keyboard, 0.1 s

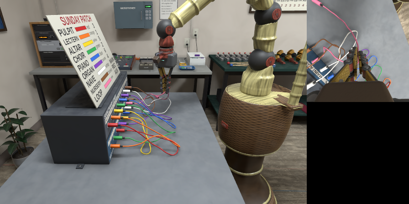R 58 348 890, 2 100 2, 86 0 -52, 2. Base. Camera 494, 0 42 91, 100 1 0

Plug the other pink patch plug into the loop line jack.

> d4 f16 s1 e1 x2
